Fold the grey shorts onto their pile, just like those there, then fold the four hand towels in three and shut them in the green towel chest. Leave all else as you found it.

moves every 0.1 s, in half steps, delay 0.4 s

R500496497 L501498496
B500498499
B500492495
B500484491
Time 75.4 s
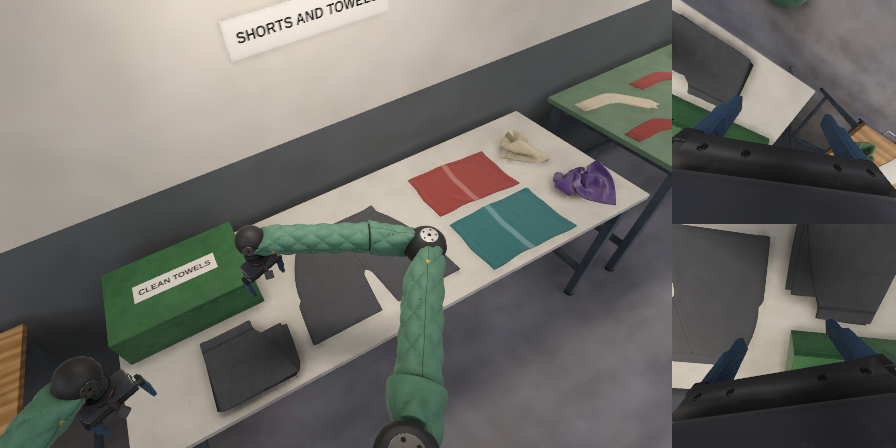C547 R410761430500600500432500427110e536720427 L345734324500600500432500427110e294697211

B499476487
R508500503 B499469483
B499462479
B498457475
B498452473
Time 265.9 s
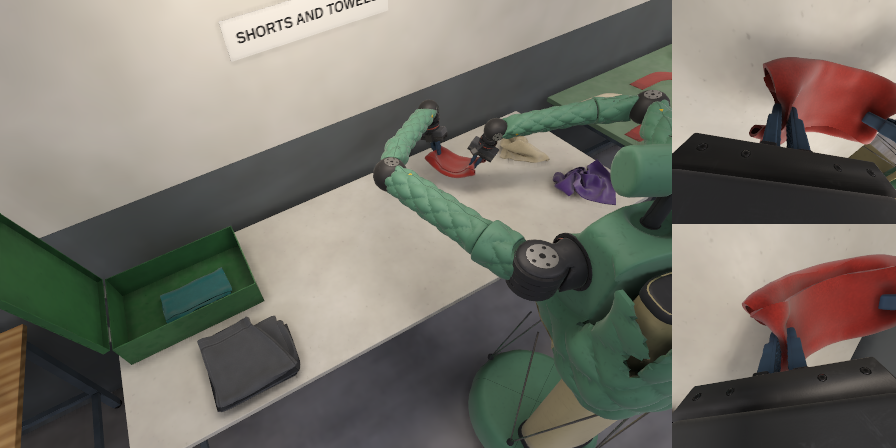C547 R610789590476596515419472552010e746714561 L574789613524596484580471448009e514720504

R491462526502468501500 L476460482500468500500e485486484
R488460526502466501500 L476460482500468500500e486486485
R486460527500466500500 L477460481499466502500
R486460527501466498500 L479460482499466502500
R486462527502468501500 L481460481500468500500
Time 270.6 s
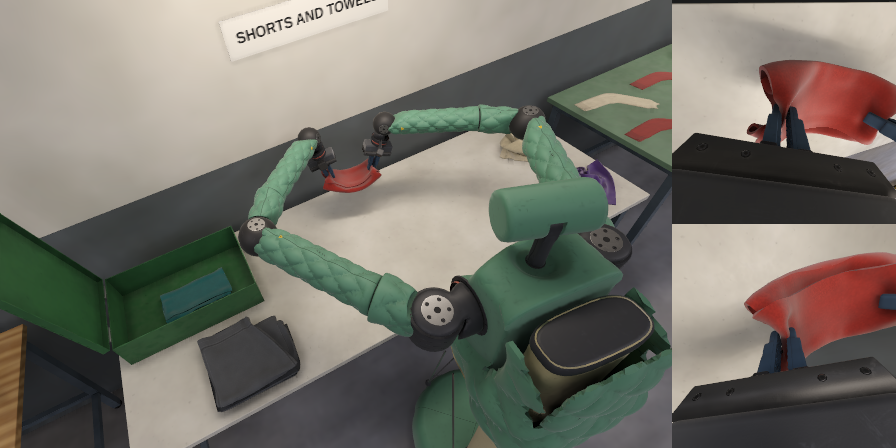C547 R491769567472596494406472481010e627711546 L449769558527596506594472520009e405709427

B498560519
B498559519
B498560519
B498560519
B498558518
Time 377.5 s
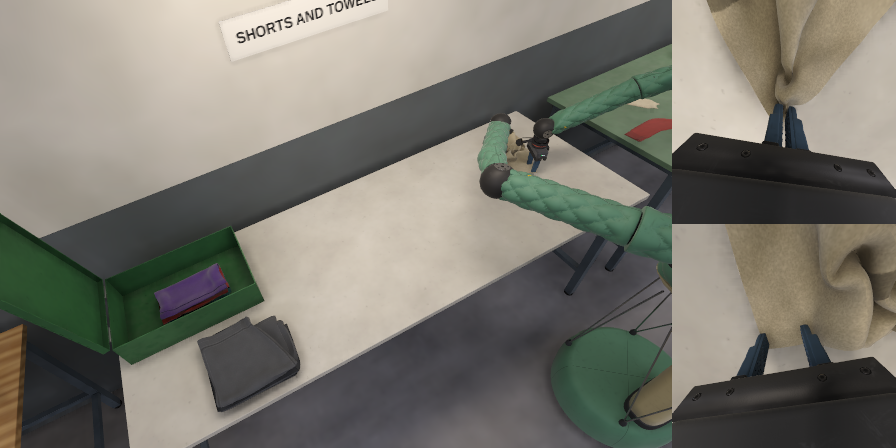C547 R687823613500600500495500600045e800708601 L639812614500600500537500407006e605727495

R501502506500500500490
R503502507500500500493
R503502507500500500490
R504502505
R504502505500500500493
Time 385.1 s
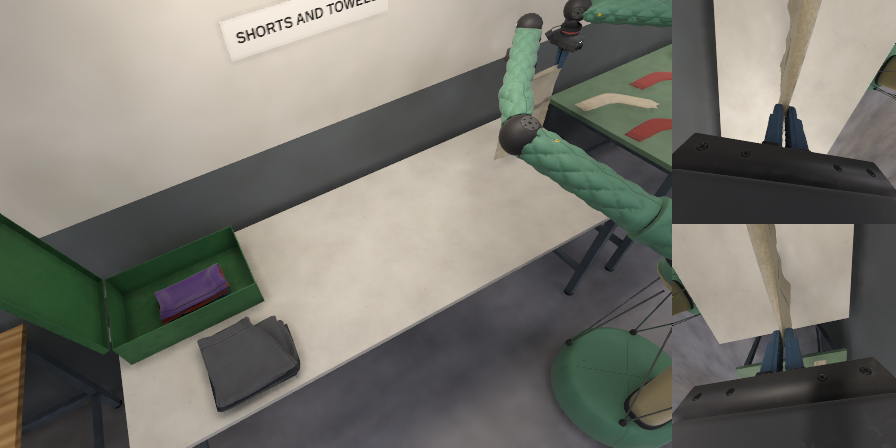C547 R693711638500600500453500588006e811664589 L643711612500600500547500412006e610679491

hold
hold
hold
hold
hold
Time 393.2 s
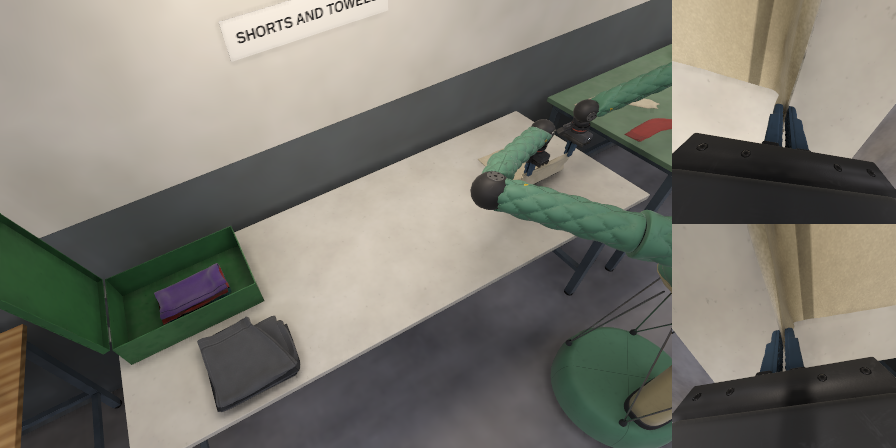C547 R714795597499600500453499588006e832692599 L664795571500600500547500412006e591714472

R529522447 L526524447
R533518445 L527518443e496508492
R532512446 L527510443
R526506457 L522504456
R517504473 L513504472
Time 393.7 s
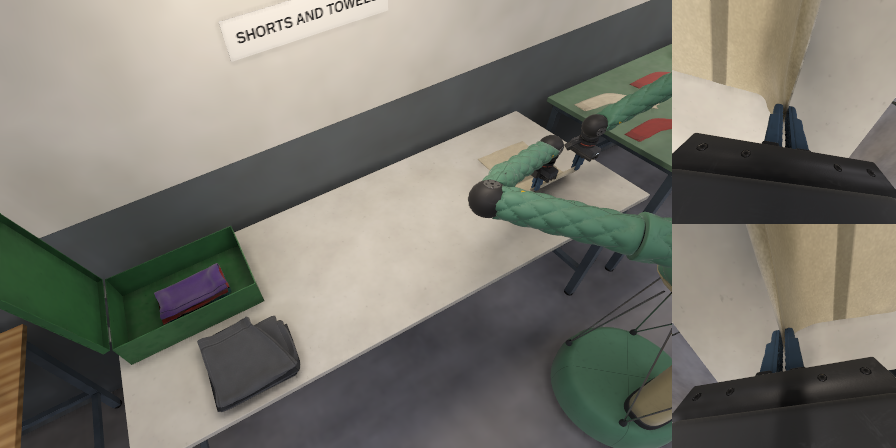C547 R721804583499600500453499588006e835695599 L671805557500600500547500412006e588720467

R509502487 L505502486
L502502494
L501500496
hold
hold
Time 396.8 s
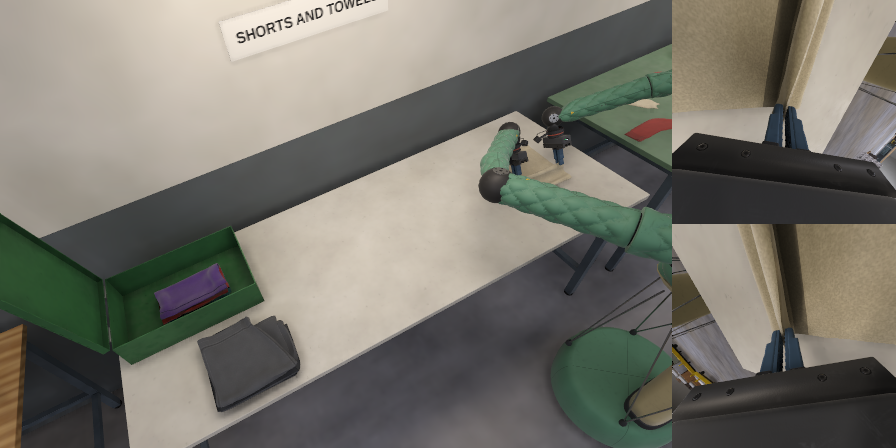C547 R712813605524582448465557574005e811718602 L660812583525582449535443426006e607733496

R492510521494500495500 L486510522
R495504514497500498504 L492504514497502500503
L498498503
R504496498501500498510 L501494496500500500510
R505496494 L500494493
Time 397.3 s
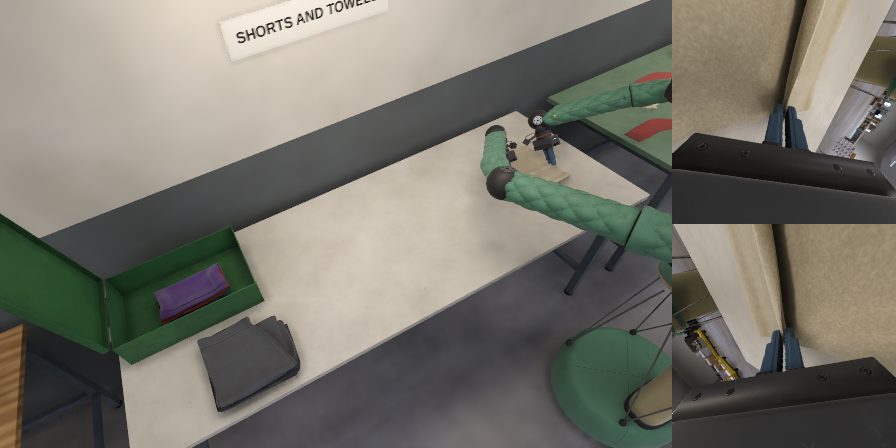C547 R709819612529571436469570564005e800727601 L656819591530571437531430436006e617740506

R502494494500500500508e476506495 L502494494502500501508
R504494495e478508496 L504494495
R502492497 L502494497
R498492503504500501500 L498492503502500501500
R491484519506500502505 L493484517506500502505
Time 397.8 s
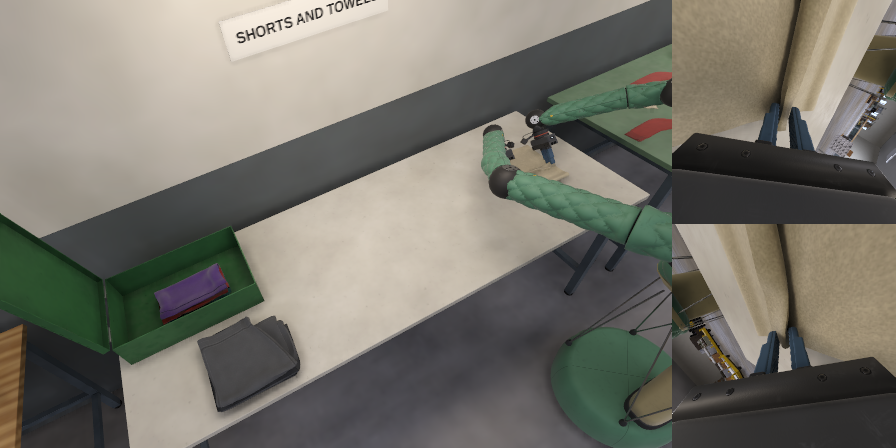C547 R708819613530571436470571564023e799727601 L656819592530571436530429436024e617740507

R483474537511500505500 L483474537511500505500
R475466551517500507503 L475466551514500508503
R478460551520500510500 L476460550520500510500e527476527
R483458544525500510503 L481456540526500512503e513468519
R487456535529500514500 L486454529529502514500
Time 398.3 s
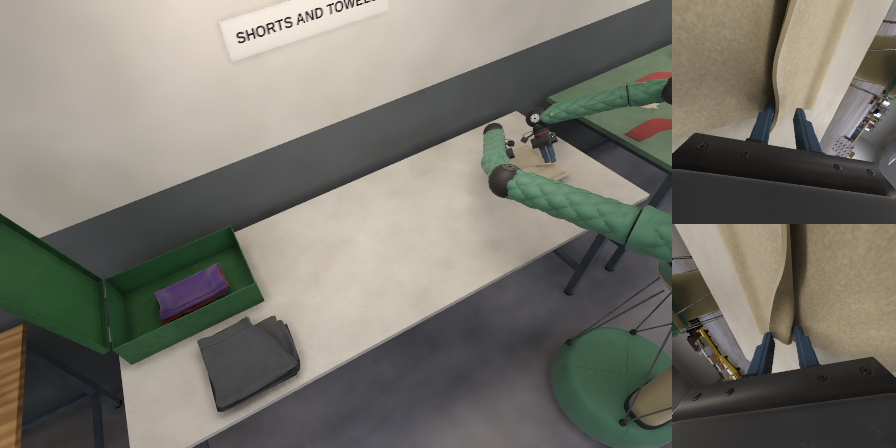C547 R707816616529573438469568566029e798724601 L654816594529573439531432434029e618738508

R490452527533500516503 L489454522532502514503
R493454527533500516500 L489454519534500515500
R492452529534500515503e511464498 L489454522534500515503
R490454527532500514500e505462496 L489454522531500515500
R492454529531500515500 L489454522531500515500
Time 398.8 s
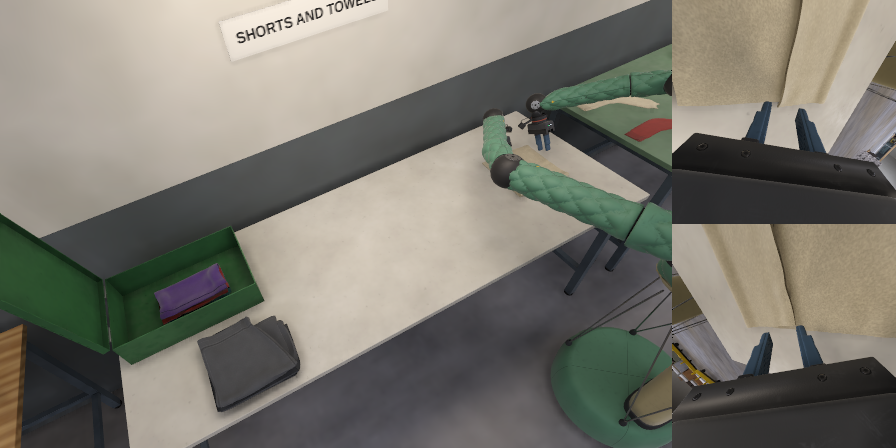C547 R702807627522586453463551578035e799716601 L649807605522586453537449422035e617729508

R492452529533500516500 L488452523534498515500
R493454527531500515503 L490454520532500514503
R496462519522500511500 L492464514522500511500
R496476512515500506500 L496476509514500508500
R498490506508500503500 L498488503508500503500
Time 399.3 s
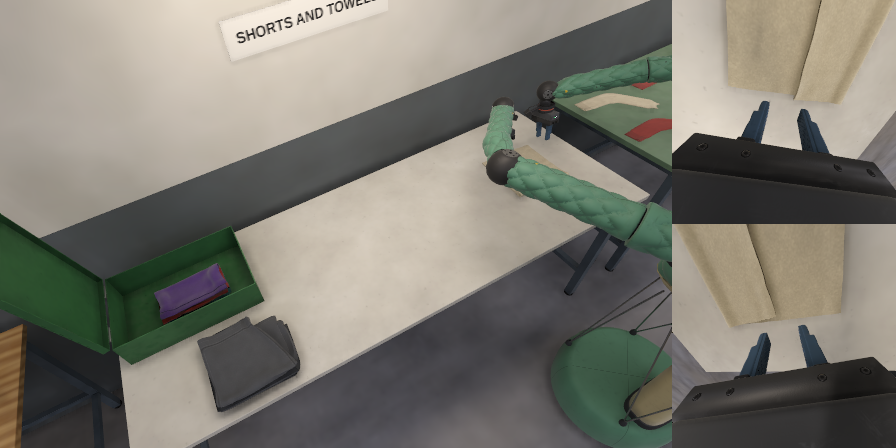C547 R699795635508598482458520588041e808702601 L646795612508598481541480411041e609717500

hold
hold
R502496497
hold
hold
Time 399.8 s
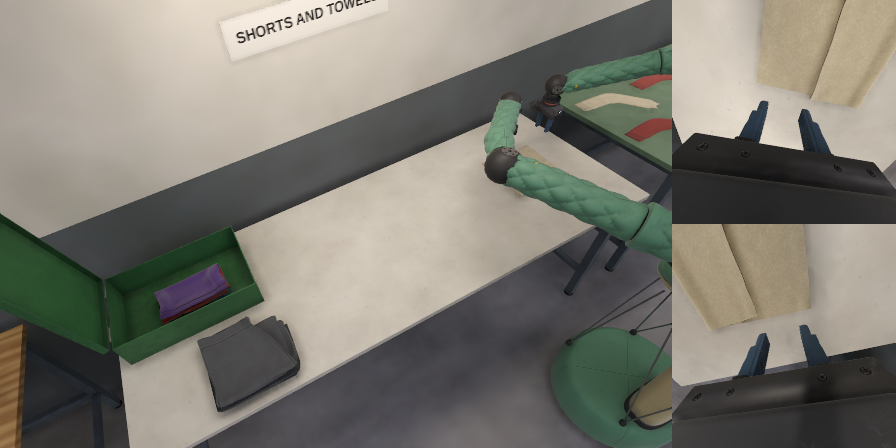C547 R698788640500600500457500590044e814695600 L644788615500600500543500410044e606712495

hold
L500498497
hold
hold
hold
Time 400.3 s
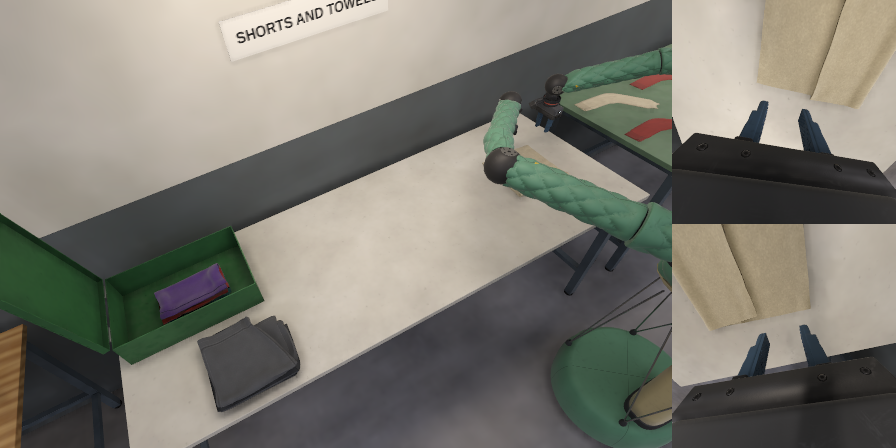C547 R698788640500600500457500590044e814695600 L644788615500600500543500410044e606712495

R499508502 L500508503
R495526506 L499526509
R490554517500502500500 L496554519
R487576525e446560506 L492576529
R483588530 L492588531500502500500e539556548
R484582528 L492582531
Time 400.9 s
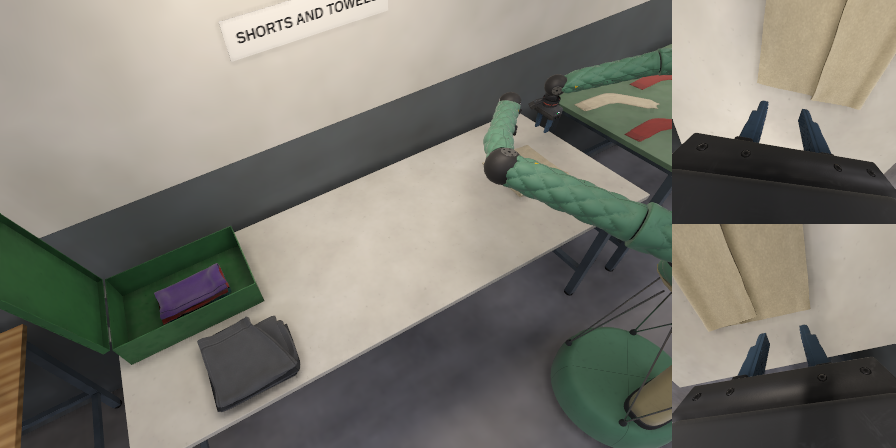C547 R697791641500600500457500590044e813697600 L644791616500600500543500409044e606714496

R490558517 L496556522
R496536509502502501500 L497536510
R499524502 L500526503
R501528498 L501528498
R501532498 L500530497
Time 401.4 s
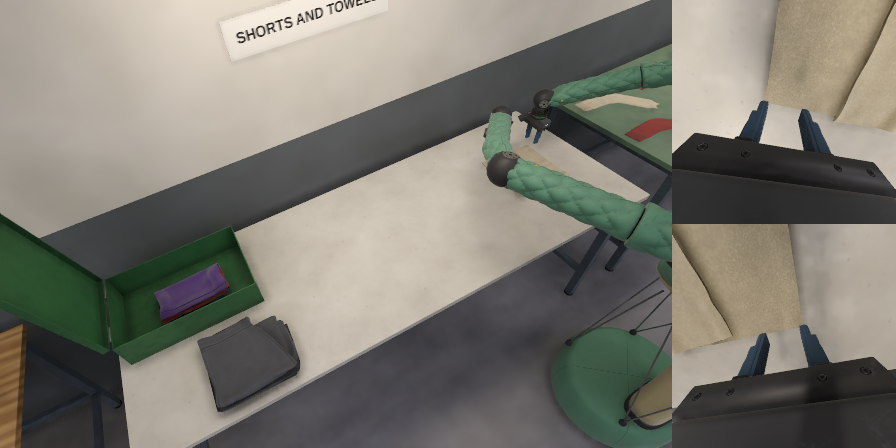C547 R694811648500600499458501591044e804707601 L641811624500600499542499409044e612723503

R498530499 L500530500
R500524497 L501524498
R501512498 L501512498
R503506500 L500506497
R502504497500500500490 L501504496502500501490
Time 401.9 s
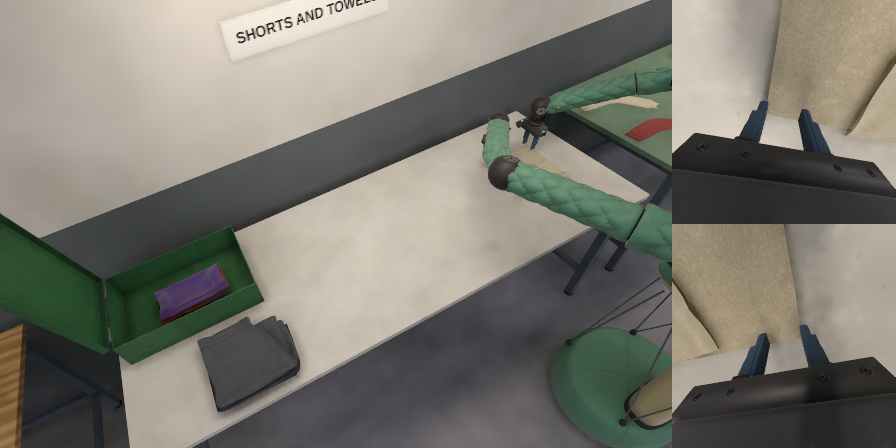C547 R693820649499600500459500591044e802714601 L641819625500600500542500409044e614728505

R502504497500500500490 L501504496500500500490
R502502497500500500490 L502502494500500500490
R502502494500500500490 L502502494
R503502492500500500490 L503502492500500500490
R504502491501500498490 L504502491500500500490
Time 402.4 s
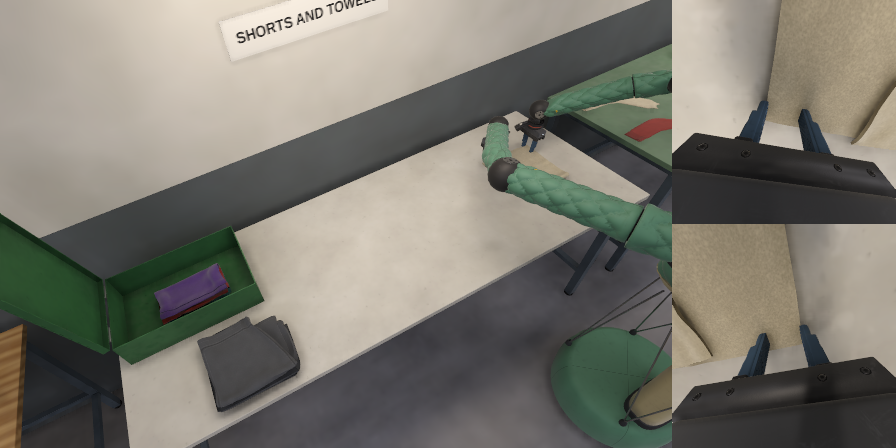C547 R693823649499600500459500591042e801717601 L641823625500600500542500409044e614731505

R506502492501500498490 L504502491500500500490
R505502489 L504502491
R504502491500500500493 L504502491500500500493
R504502491500500500493 L504502491500500500493
R504502491 L504502491
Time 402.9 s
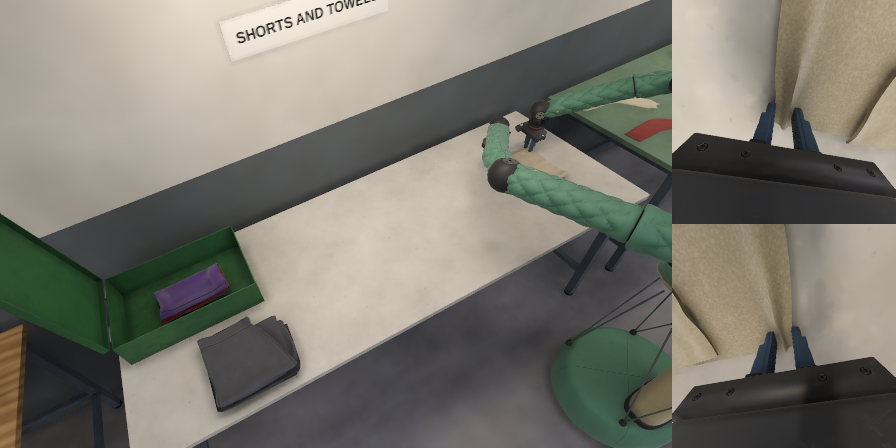C547 R694823648500600500459500591014e801716601 L642823624500600500542500409014e613731505

R505502489 L505502489
R505502489 L505502489
R504502491 L504502491
R504502491
hold
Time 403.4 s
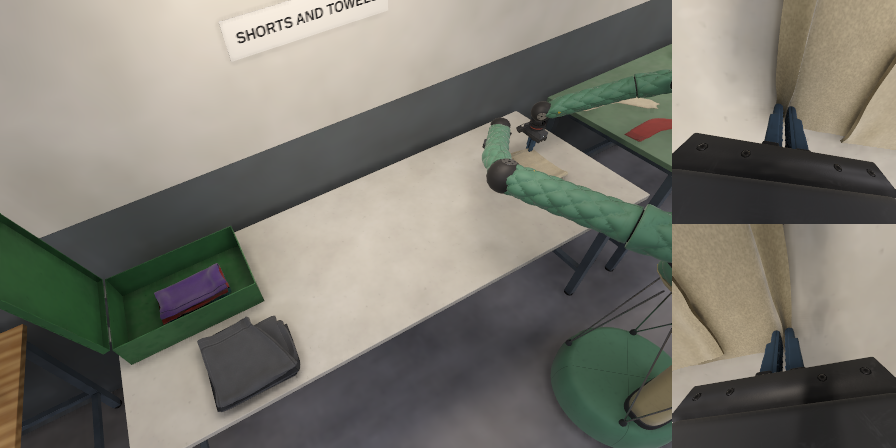C547 R695823646500600500459500591006e803715602 L642823622500600500542500409006e612730503

hold
hold
R503496492 L503496492
R505488489e486508499 L505488489
R507476483e491496499 L509474481
R511464478 L510460475
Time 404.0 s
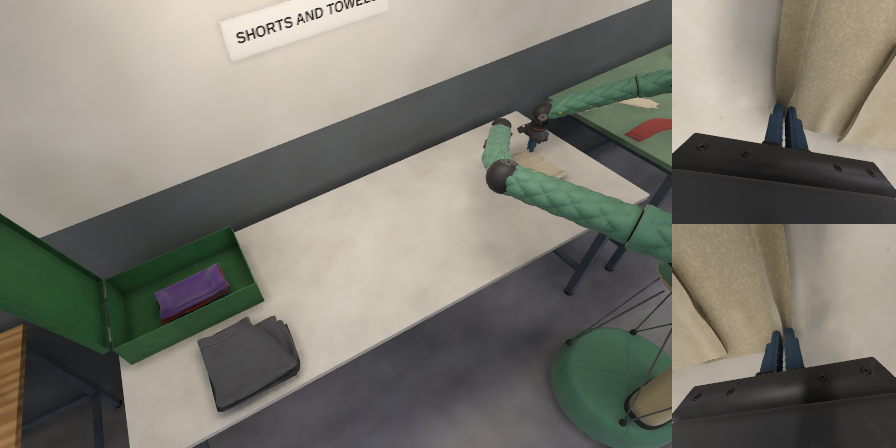C547 R695823645500600500459500591006e804715602 L643823621500600500542500409006e612730503

R514460471502500501500 L514458468502500501500
R516462467503500502500 L517460466
R516466467 L517462466502500501500
R517466470502500501500 L517464466502500501500
R515468469 L515466466502500501500
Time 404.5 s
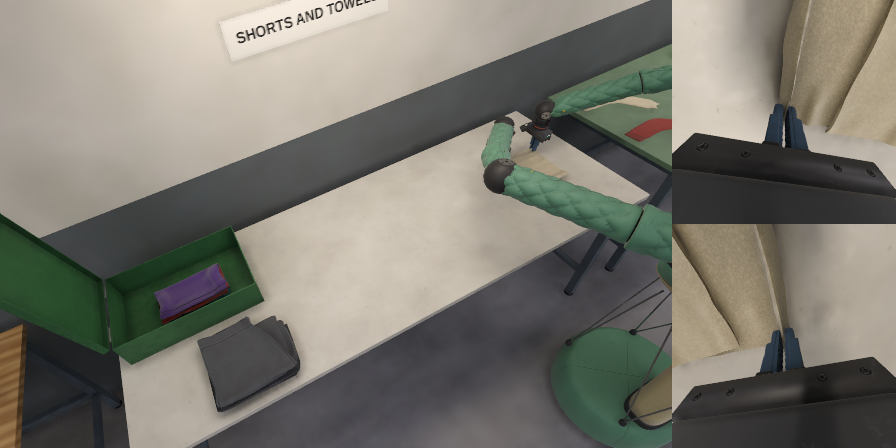C547 R697817641499600501459499591006e808709602 L645817616499600501542501409006e608726499

R515468469502500501500 L516466467503500502500
R516470467508500503500 L517468466508500503500e489486485
R517474466514500505500 L517474463511500505500e487484481
R517482466519500509500 L517480463519500509500
R516494467523500512500e517484497 L517492463525500513500
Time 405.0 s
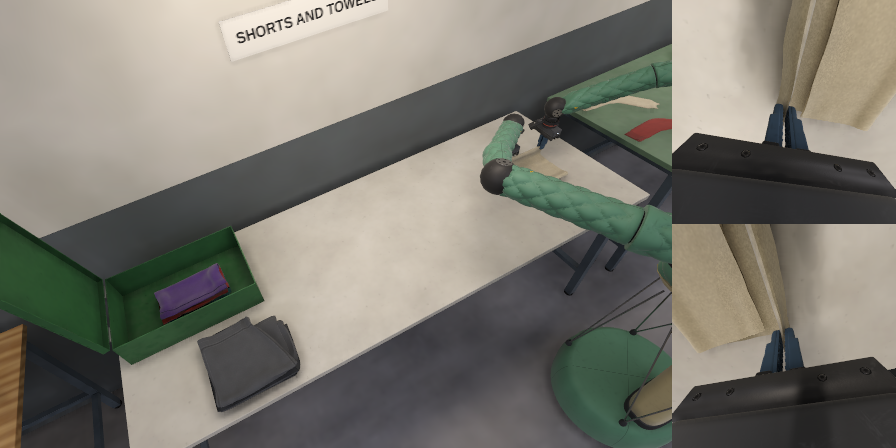C547 R701810633498600503458497591005e814703601 L649808608498600503542503409006e604721493

R515506469529500514500 L515506466529500514500
R514516471531500515500e518514503 L514518471531500515500
R513522475531500515500e524546508 L514526471531500515500
R512524477531500515500e517548507 L514526473531500515500
R512522477531500515500 L514528473531502515500
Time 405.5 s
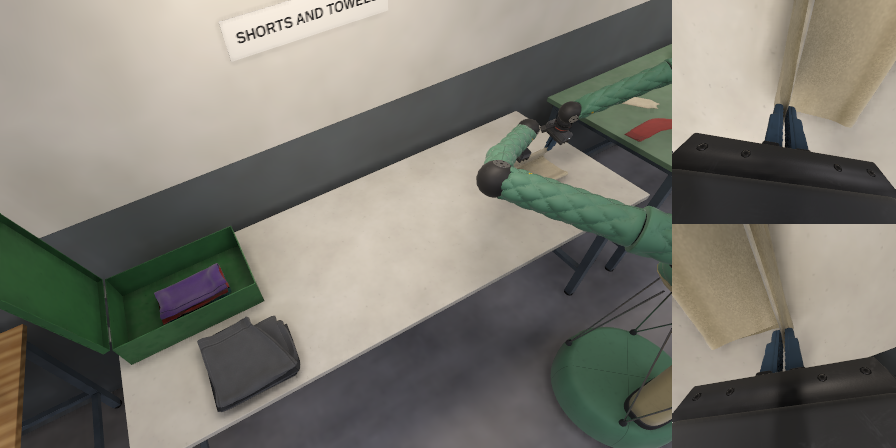C547 R705806624489597522460475588005e824694600 L654804598488597523540525412005e596714482

R513522475531500515500 L514528471531500515500
R512520474531500515500 L514524468529500514500
R513522472529500514500 L515522469529500514500
R515520469523500512500e499548504 L516522467523500512500
R516518467519500509500e499536504 L517518466517500507500
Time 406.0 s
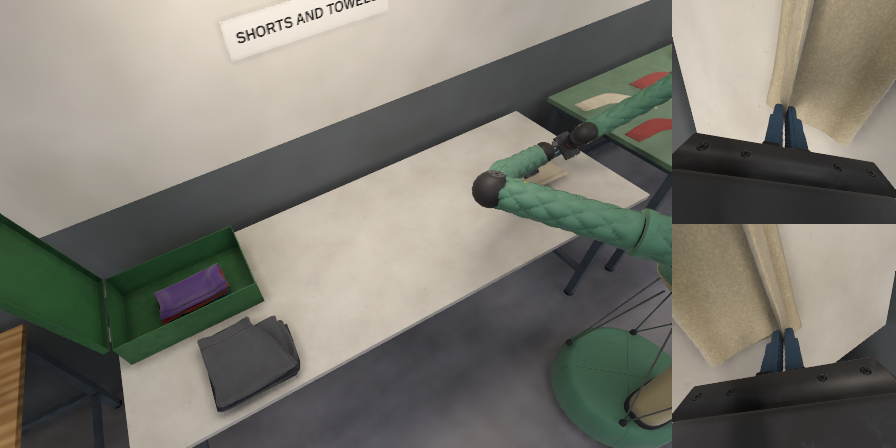C547 R709813618476584549466446577005e831702601 L658812591476584549534554424005e593721476

R514510471 L516510472509500504500
R510502480503500502508 L510504480503500502508
R505496494 L503496492
R499492502500500500521 L499490502502500501521
R495488506 L497488508
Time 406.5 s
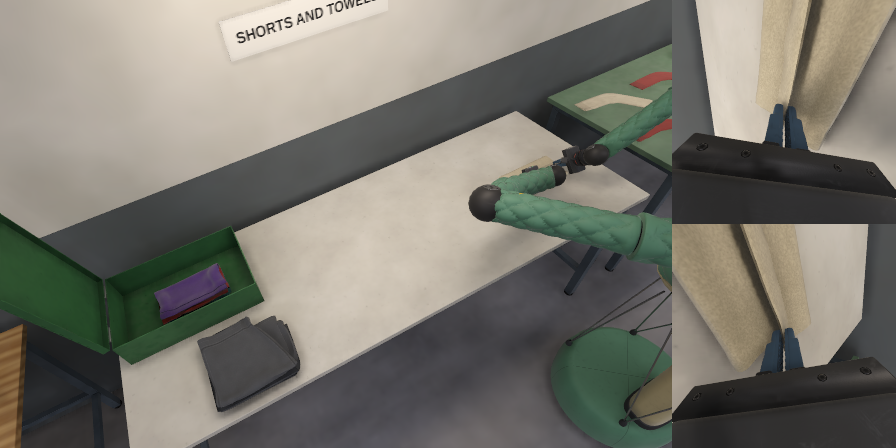C547 R712818610469571563471429565005e833712602 L662818583469571563529570435005e591730472

R497488508500500500514 L497488508500500500535
R497488508 L497488508
R498488506498500499500 L498488506498500499500
R498492503491500496500 L499494504491500496500e507484515
R499498502483500493500 L499498502481500491500
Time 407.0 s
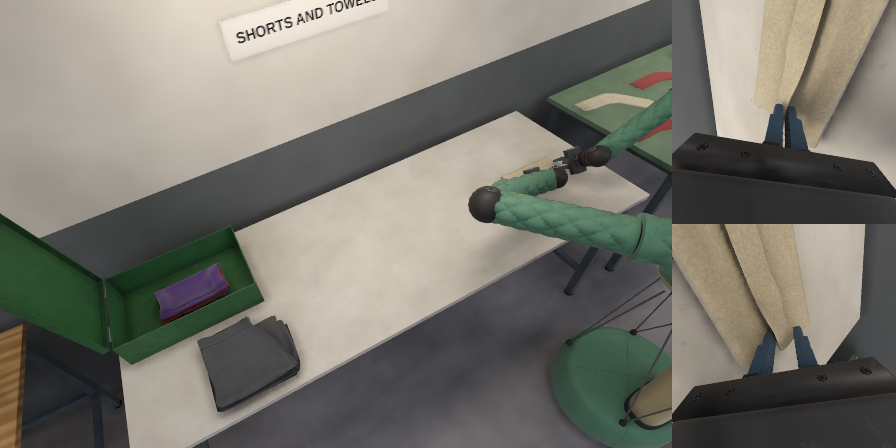C547 R712817611468571563472429565040e834712602 L661817583468570564528571436020e591730472

R500502503477500488500 L499502502474500488500
R502504501470500483503 L500502500471500486503
R500500500469500485500e483490500 L500502500471500486500
R498500499469500485504e493514503 L500500500469500485504
R501502498469500485500 L500500500469500485500
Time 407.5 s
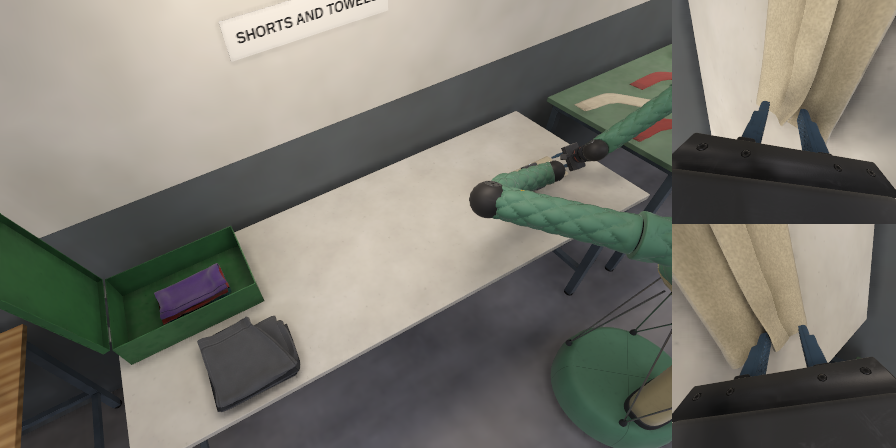C547 R711816612473579555468439572040e833707601 L661816585473580554532561427040e592725474

R501502498469500485500 L501500498469500485500
R501502498469500485500 L502502497469500485500
R501502498471500486500e480510503 L501502498471500486500e518500530
R500500497481500491500 L501502498481500491500
hold
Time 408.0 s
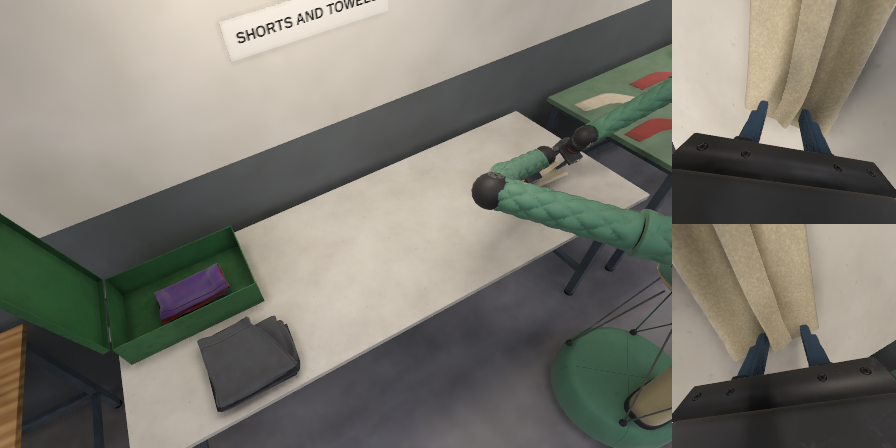C547 R711817612484593532461464585044e832706601 L660817585484593532538536415044e593720477

R502496497 L501496496498500499500
hold
hold
hold
hold
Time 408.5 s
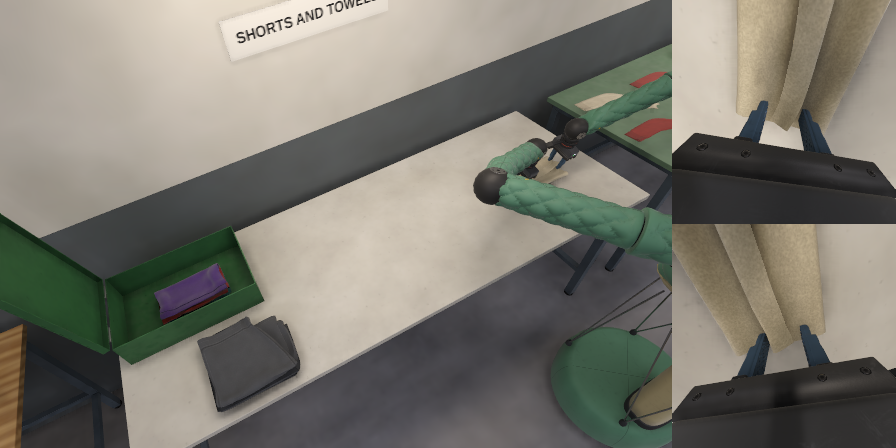C547 R711818612492598515459483590044e829706602 L661818585492598516541518410044e595719481

hold
R500500500 L500500500
hold
L501498498
hold
hold
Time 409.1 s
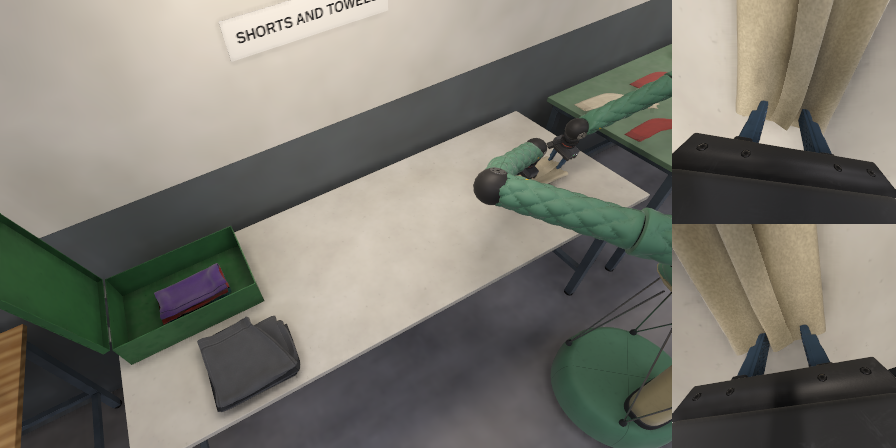C547 R711818613492598516459482590044e829706602 L660818585492598515541517410044e595719481

R502498497487500493500 L501500498487500493500
R502502494475500490500 L502502497477500488500
R505504489475500490500 L505502489477500488500
R509502481481500491500e480518503 L510500480481500491500
R513498472489500495500e484506501 L516498472489500495500
R516496467494500495500e494508501 L516498467494500498500
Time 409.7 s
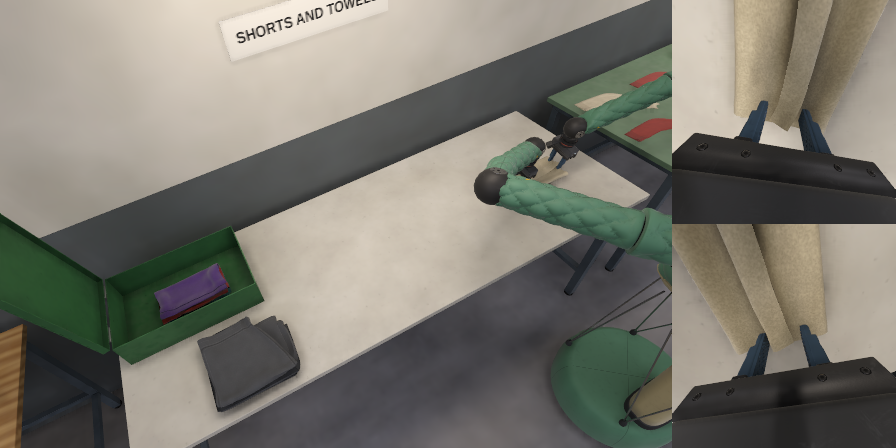C547 R711819612496600507459492591044e827708602 L661819585496600507541508409044e596720483

R519498464e499516502 L516498465496500499500
R516496467498500499500e502510501 L516496467
R516498467e502510501 L516500467498498499500
R515498469498500499500e497506500 L515498469
R515492469 L515490469
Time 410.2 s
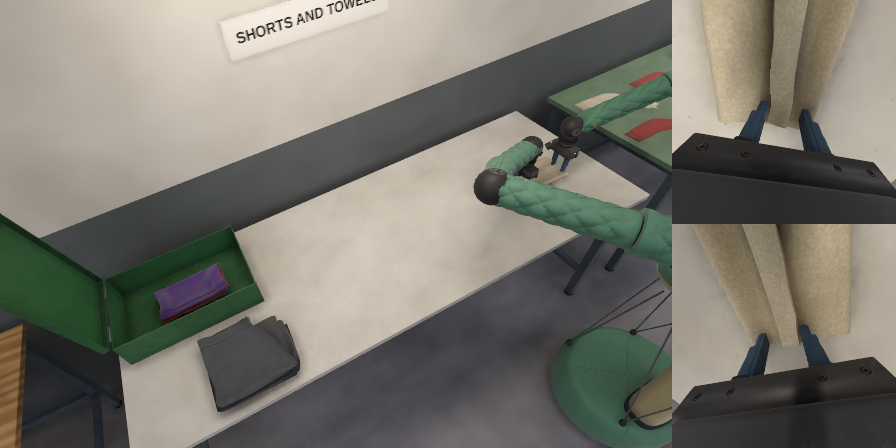C547 R715819605502600497458504591044e828708602 L664819578501600497541497409044e596721482

R514486471500500500500 L514486471
R513482475502500501500 L512482474502502501500
R511484478502500501503 L510482480502500501503
R505478489503500502500 L504476491502500501500e502490504
R498470503503498502503 L498470503503500502506
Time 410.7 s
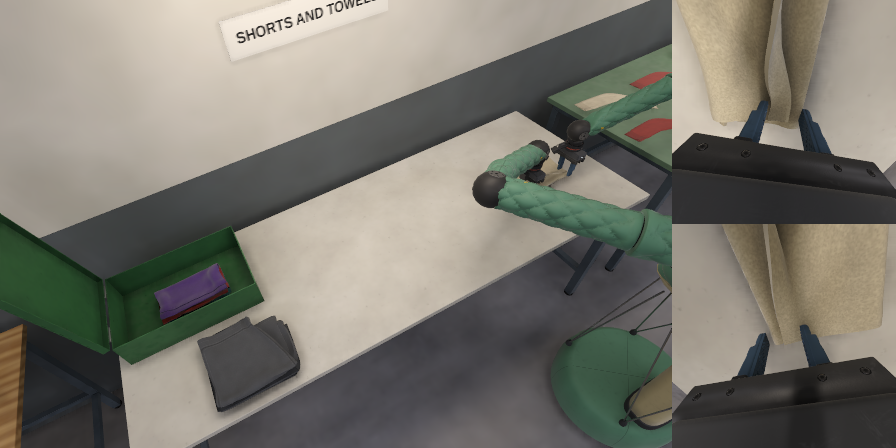C547 R718819598502600496458505591044e830707601 L668819571502600496542496409044e594721479

R495464511503494502500 L496466509504494501500
R495466511505486504500 L496468512504486501500
R493474510505476504500 L496476512503476500500
R494488508503468502500 L496488509500468497500
R494496508500466503500 L496494509500464497500
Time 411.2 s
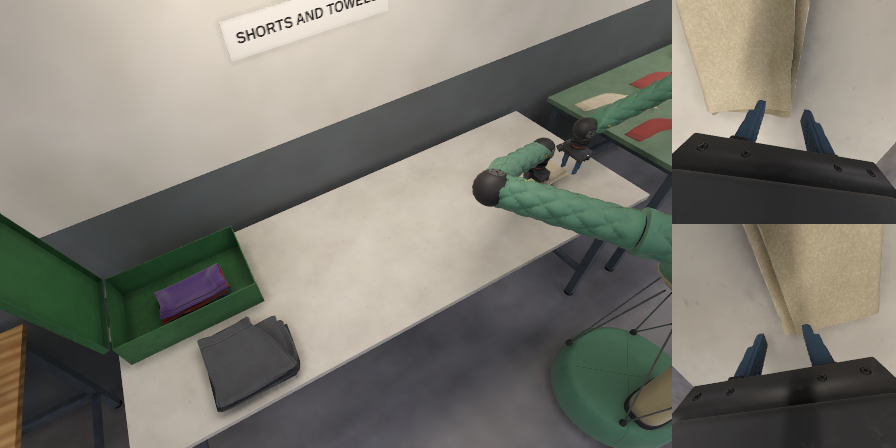C547 R719813596500600498457502590050e833703601 L668813569500600499542499409050e593717477

R493496507500464503503 L496496509500464497503
R493496507502464504500 L499496509500464497500e508504513
R494494508502464504500e492510501 L499496509500464497504
R494494508500464503500e486506502 L497494510500464497500
R493492507502464504500 L496492509500464497500
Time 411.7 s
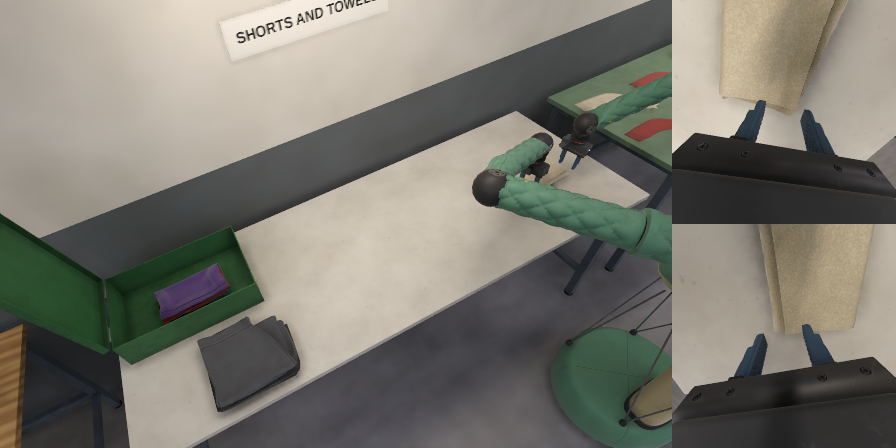C547 R717809599497600500433498574053e835703601 L667809572502600500567498426050e593716476

R494498505502464504500 L495496506498464496500
R494496508500466503503 L496496509500466497500
R493494507502466501500 L497494510500466497503
R493494507503464502504 L497494510500464497500
R493494507502464504500 L496496509500464497500
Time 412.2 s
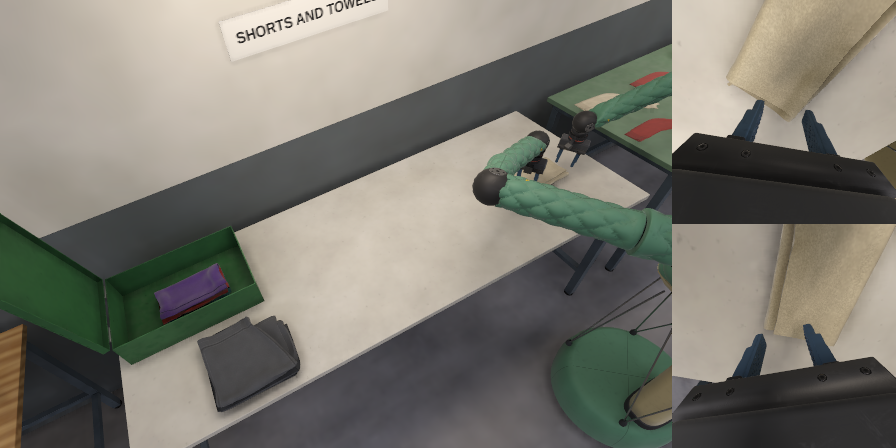C547 R715808601493600500412494547053e835703601 L666808575506600500588495453054e593716477

R495496506500464503500e490512503 L496496509500464497500
R495496506500464503500e490512503 L497494510500464497500
R493496507502464504500e490514503 L497494510500464497500
R494496505502464504503 L496496509500464497503
R494494505500466503500 L496496509500464497500
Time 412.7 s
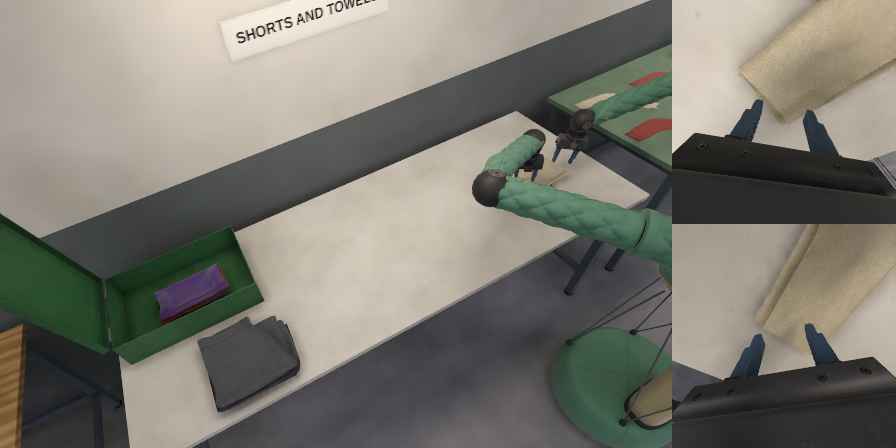C547 R713808604491600499402492515057e835705601 L664808579508600501599492485057e593717476

R494494508500464503500 L496496509500464497500
R494494508502464504500 L496494509500466497500e506504512
R495494506503464502500 L497494510500464497500
R494496505503466502500 L497494510500466497500
R495498504500472503500 L498498506500472497500
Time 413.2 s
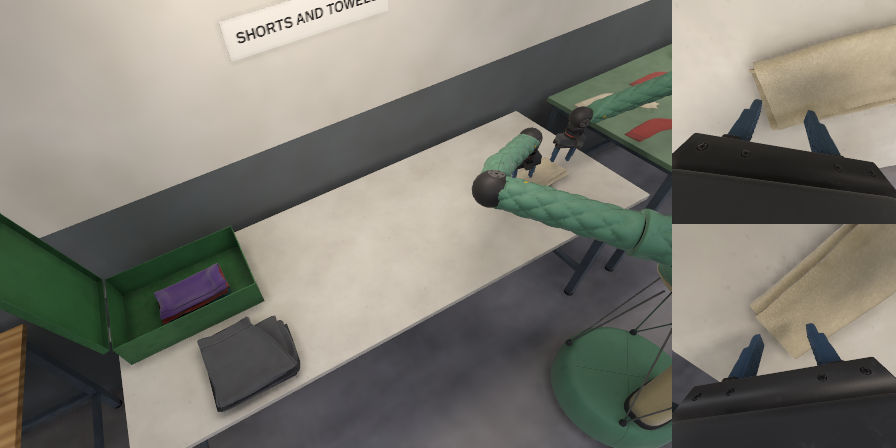C547 R711807606489599496402489485060e835706601 L663807582510599503598490516060e593717476

R498496503500480503500 L496494505498480499500
R499496502 L499496502500488500500
hold
R500496497500500500500
L501496498
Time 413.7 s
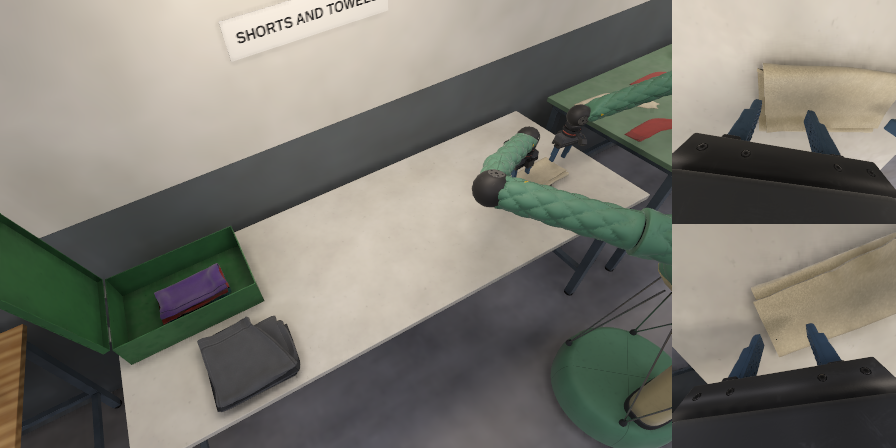C547 R709807608488599494411487456060e835708601 L662807584511599506589487544060e593717477

hold
hold
L501496498
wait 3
R502502497 L501502496
R502512497 L502512494
R502526497 L503526490
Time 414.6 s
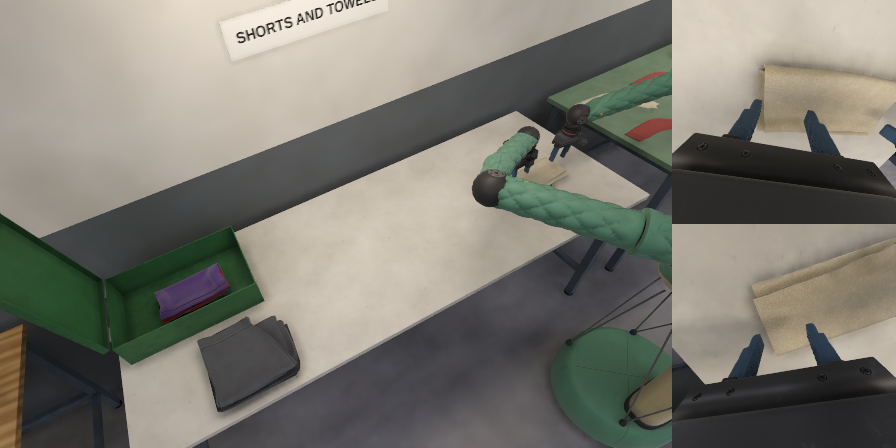C547 R709807608488599494412486454060e835709601 L662806585511599506588487547060e593717477

R502538497498500499500 L504536488
R502544497e475528504 L503542485
R502540497 L503542485502500501500e504522508
R502528497 L504532488
R502516497 L505514494
R501512498 L502512494
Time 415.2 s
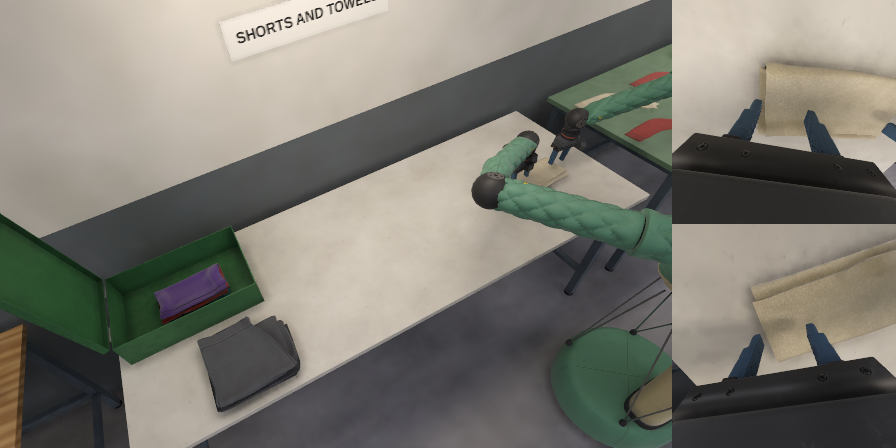C547 R709812608488599494412487454060e834712602 L662812583511599506588487547060e593720476

R501512498 L501512496
R501512498 L501512498
R500512497500500500495 L501510498500500500495
L503506500501500498500
R498502496499500502490 L503504500502500497490
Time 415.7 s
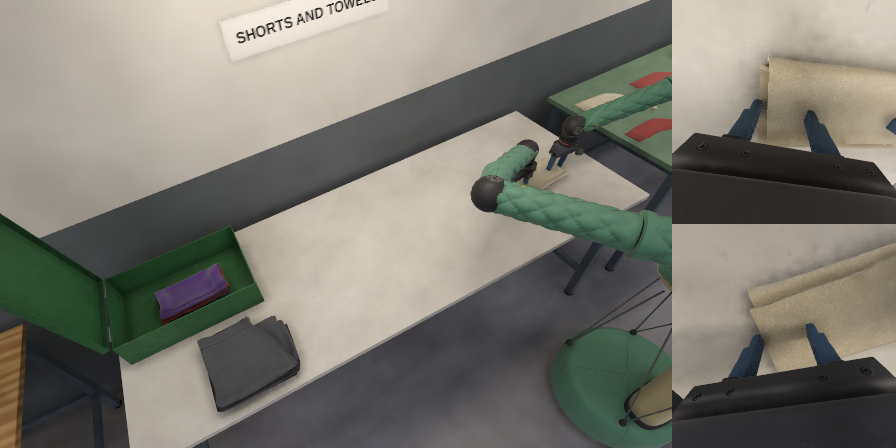C547 R710821608488599494412487454060e832715602 L663820581511599507588487547060e593723476

R496502495498500503490 L504504501502500497490
R498500496496500505490 L507504500504500495490
R497500498496500505500 L509504501502500494500
R497502498496500505490 L507504500502500494490
R495502496498500506490 L509504501504500495490
